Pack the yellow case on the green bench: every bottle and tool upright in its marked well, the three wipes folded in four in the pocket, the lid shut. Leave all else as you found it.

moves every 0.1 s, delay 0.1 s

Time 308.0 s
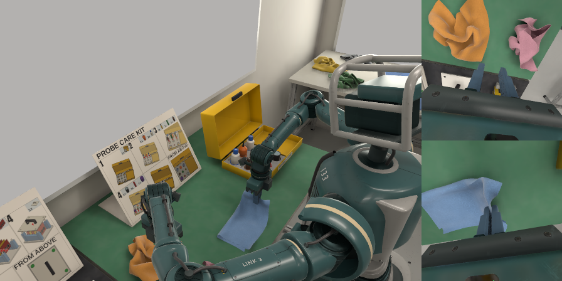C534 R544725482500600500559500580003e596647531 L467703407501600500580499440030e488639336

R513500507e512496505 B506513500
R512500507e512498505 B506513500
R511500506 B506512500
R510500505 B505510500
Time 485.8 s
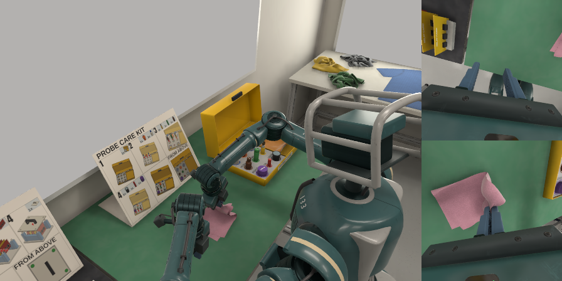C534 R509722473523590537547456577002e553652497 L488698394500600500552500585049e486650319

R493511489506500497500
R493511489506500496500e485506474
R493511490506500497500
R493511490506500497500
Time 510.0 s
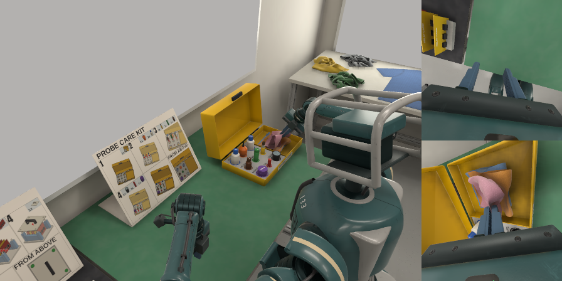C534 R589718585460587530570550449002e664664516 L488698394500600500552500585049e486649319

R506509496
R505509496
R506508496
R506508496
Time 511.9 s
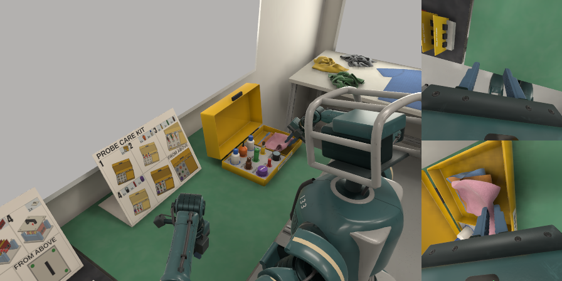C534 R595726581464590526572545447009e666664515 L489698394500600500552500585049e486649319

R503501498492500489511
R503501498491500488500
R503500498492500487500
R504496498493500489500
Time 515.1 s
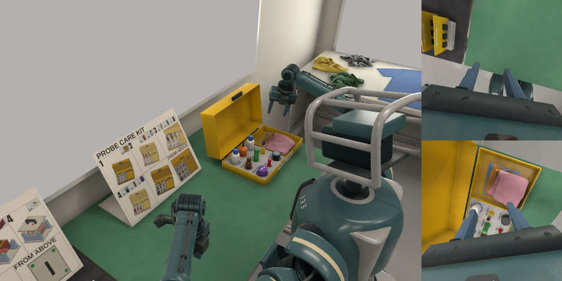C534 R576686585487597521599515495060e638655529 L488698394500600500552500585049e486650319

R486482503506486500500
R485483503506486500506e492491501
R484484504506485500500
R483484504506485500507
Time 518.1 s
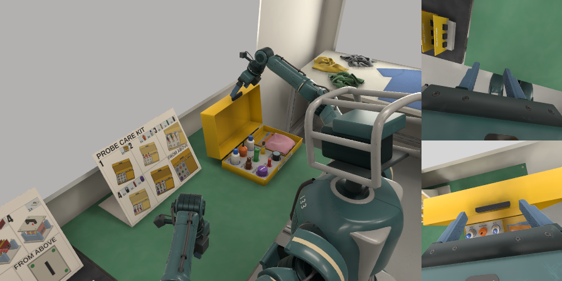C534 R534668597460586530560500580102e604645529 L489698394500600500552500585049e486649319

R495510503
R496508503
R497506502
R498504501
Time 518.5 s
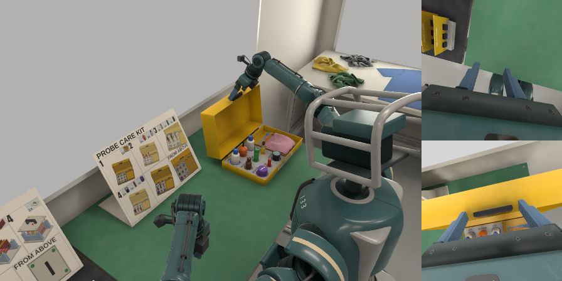C534 R532672598460586531561500580102e602646529 L488698394500600500552500585049e486650319

R499503501500500500497
R499501501500500500497
hold
hold
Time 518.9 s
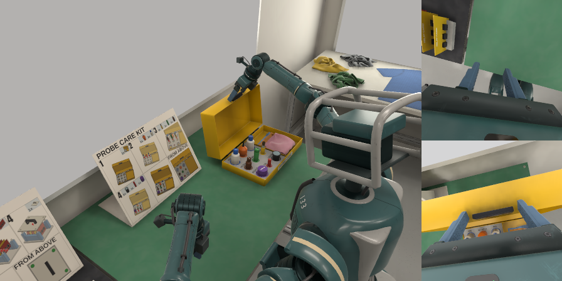C534 R531673599460587531560500580099e602647529 L488698394500600500552500585049e486650319

R501500500500500500497
hold
R500500500500500500497
hold
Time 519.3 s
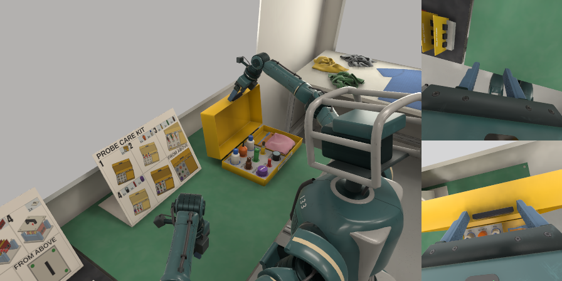C534 R531673599460587531560500580093e602647529 L488698394500600500552500585049e486650319

R500500500500500500497
hold
R500500500500500500497
R500500500
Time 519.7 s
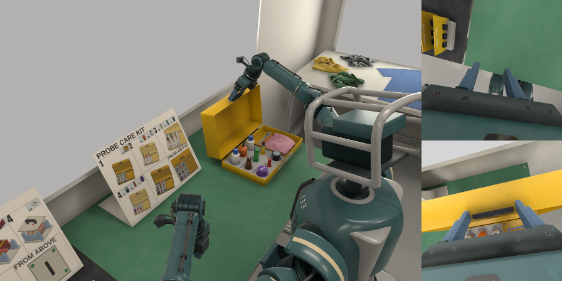C534 R531673599460587531560500580087e602647529 L488698394500600500552500585049e486649319

R500500500500500500497
hold
R500500500500500500497
hold
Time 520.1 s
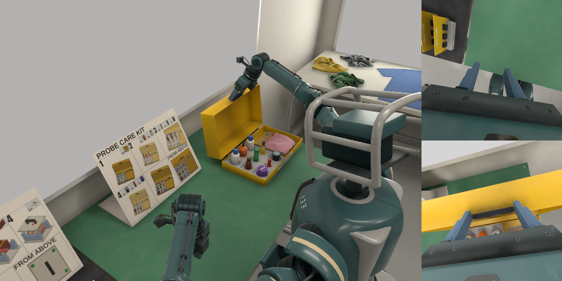C534 R531673599460586531560500580081e602647529 L488698394500600500552500585049e486649319

R500500500500500500497
hold
hold
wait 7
R501500498
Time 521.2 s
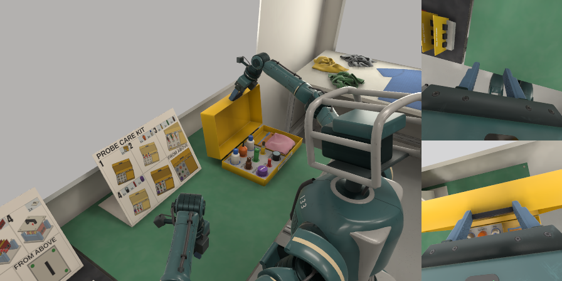C534 R532673599460586531561500580080e602647529 L488698394500600500552500585049e486650319

R502499497
R504499496
R504499496499500499500
R505499495
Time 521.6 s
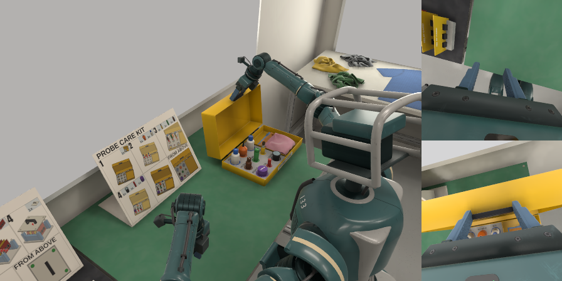C534 R533673598461587531561500579080e604647529 L489698394500600500552500585049e486650319

R505499495
R507499494
R508499493499499499500
R509499492
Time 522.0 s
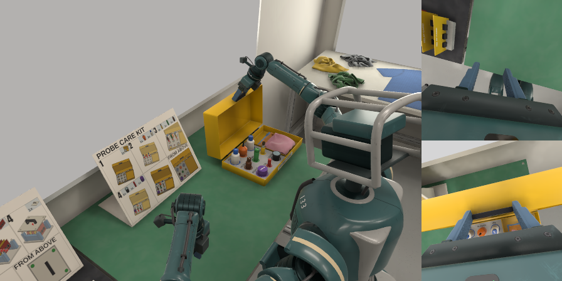C534 R536672596461587530561500579080e609647530 L488698394500600500552500585049e486650319

R510500491499500499500
R512500490499500498500
R514500489498499498500
R515501488498499498500
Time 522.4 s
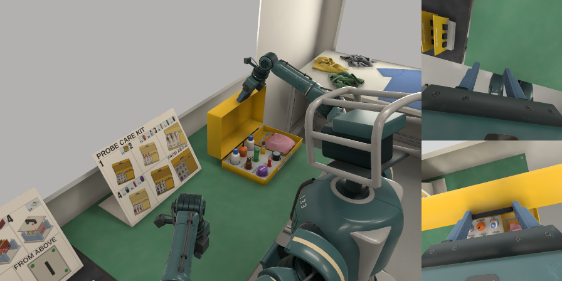C534 R541672592463588529561500579080e616648531 L488698394500600500552500585049e486650319

R517502487
R518503486499500498500e523501499
R520504485498500498500
R521505484498499498500
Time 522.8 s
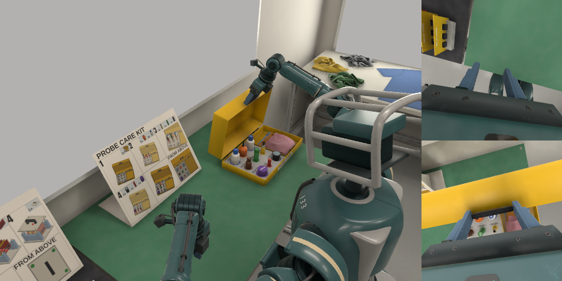C534 R549673586465589528561500579080e626649530 L489698394500600500552500585049e486650319

R522507484498499498500
R523510483498500497500
R524512483497500497500
R524514483497500498500
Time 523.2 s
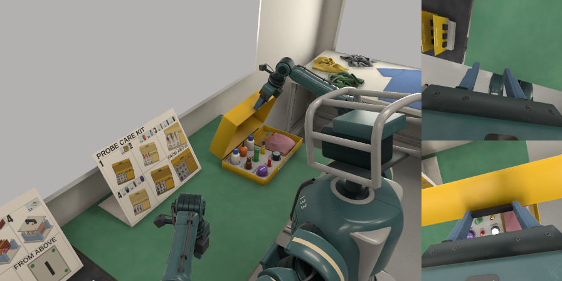C534 R560676578468591525561499580080e637653529 L489698394500600500552500585049e486650319

R524517483498500498500
R523519483498500497500
R522521484497499497500
R522523484497499497500
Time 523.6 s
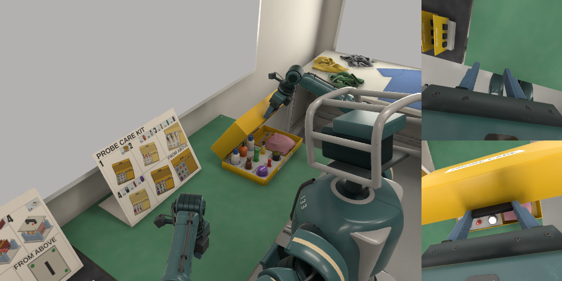C534 R570683571471593523561500579080e648658525 L489698394500600500552500585049e486650319

R521524485498499497500
R519525486498499497500
R517525488498499497500
R515525489498499498500
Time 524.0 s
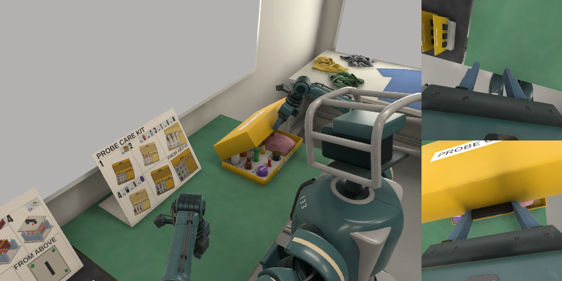C534 R579693564474595520561500579080e657661521 L489698394500600500552500585049e486650319

R514526490498500497500
R512526491498500497500
R511526492
R509525494499500498500
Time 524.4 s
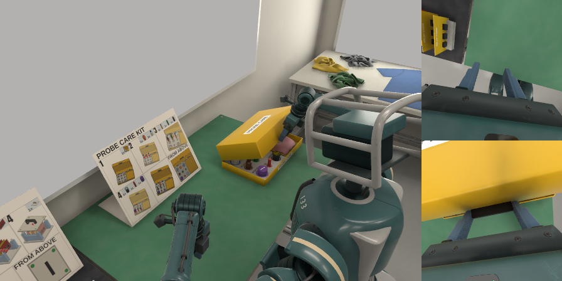C534 R585704560477596517561500579080e663663517 L489698394500600500552500585049e486650319

R507523495499500498500
R505521496499500498500
R504520497499500498500
R503518498499500498500
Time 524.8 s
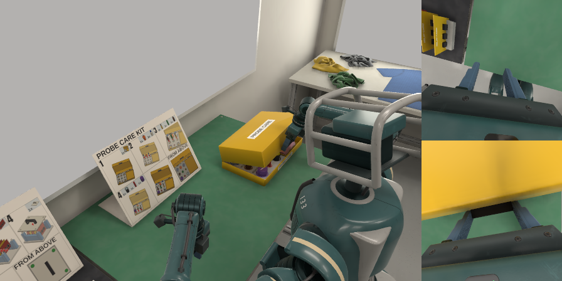C534 R588714558480597515561500579080e666664515 L489698394500600500552500585049e486650319

R502517498
R501514499499500499500
R501512499
R500511499
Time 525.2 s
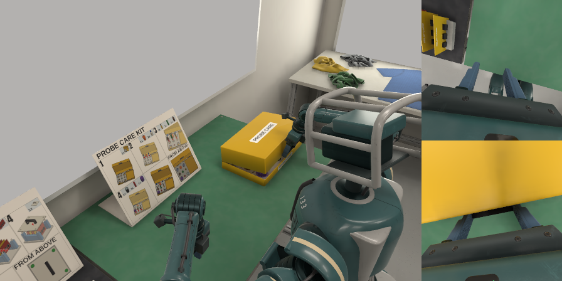C534 R590721557482597514561500579080e666664515 L489698394500600500552500585049e486650319

R500509500500499499500
R500507500
R500506500
R499505500500500500500
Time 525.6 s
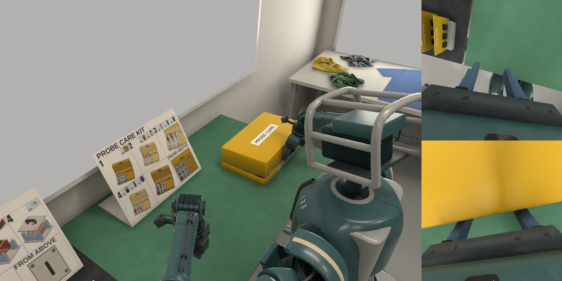C534 R590725556483598513561500580080e666664515 L488698394500600500552500585049e486650319

R499504500
R499503500
R499502500
R499501500500499499500
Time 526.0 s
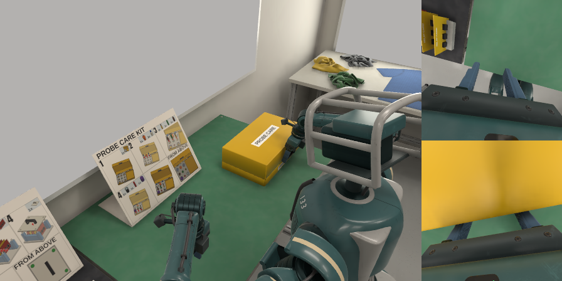C534 R590727556483598513561500579080e665664515 L489698394500600500552500585049e486650319

hold
R499500500500500500500
hold
hold
R499500500500499500510
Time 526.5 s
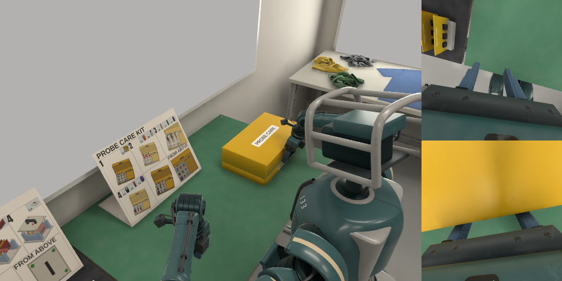C534 R590727556484598513561500579080e665664516 L489698394500600500552500585049e486650319

hold
hold
hold
R500500501500500500512
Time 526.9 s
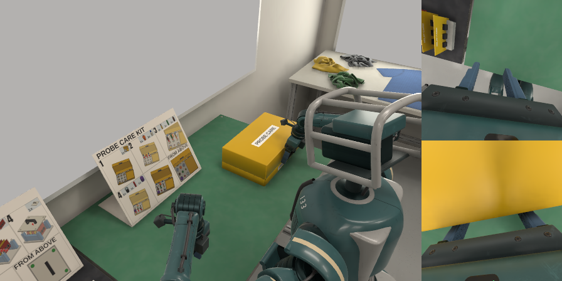C534 R590727556484598513561500580090e665664516 L489698394500600500552500585049e486650319

hold
hold
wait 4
R500498500
R500497499
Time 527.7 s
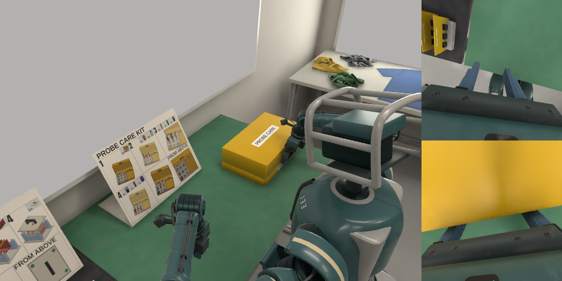C534 R590727556484598513561500579102e665664516 L488698394500600500552500585049e486650319

R502495498
R504492498
R505488497e506504495 Le500499500
R506487496500500500503
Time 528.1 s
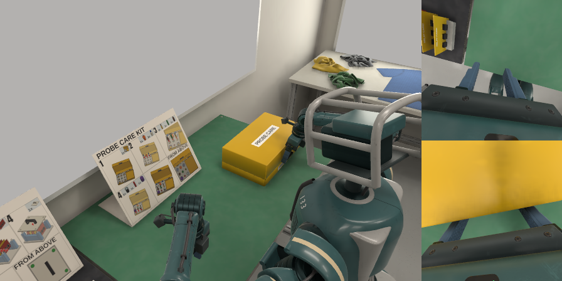C534 R591724556484598513561500580102e667665514 L488698394500600500552500585049e486650319

R506485495
R506484494
R507479494
R509474493
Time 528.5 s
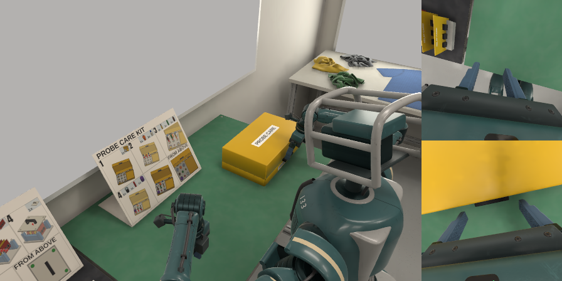C534 R594717553484598513561500580105e670665512 L488698394500600500552500585049e486649319

R509470491
R509469491500500500503
R509469491
R509468491500500500503
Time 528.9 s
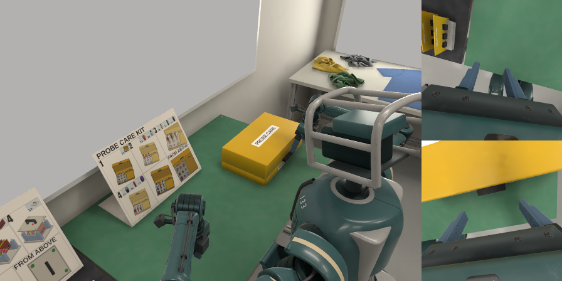C534 R598703549483598513561500580108e672666509 L488698394500600500552500585049e486649319

R508469491
R508471492
R507476493500500499500
R505480494
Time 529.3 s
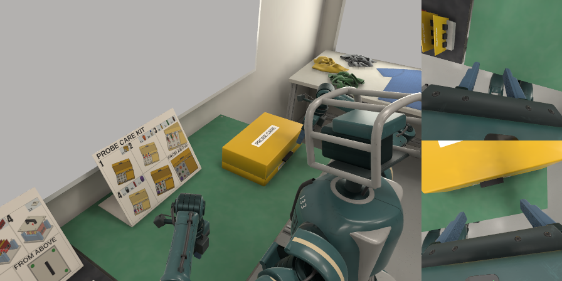C534 R601690545483598513561500580109e673666509 L488698394500600500552500585049e486649319

R503487496
R502492498
hold
hold
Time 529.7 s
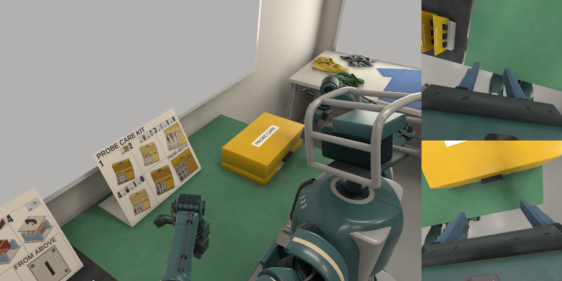C534 R603685544483598513560500580109e672666509 L488698394500600500552500585049e486649319

hold
hold
hold
hold
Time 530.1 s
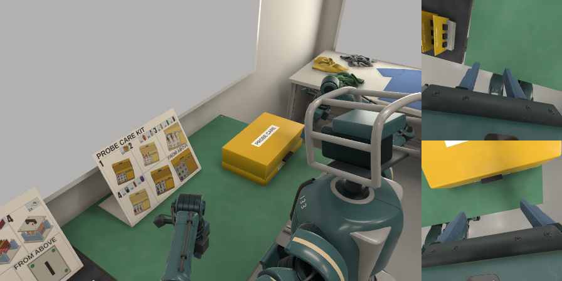C534 R602685544483598513560500580109e672666509 L488698394500600500552500585049e486649319

hold
hold
hold
hold
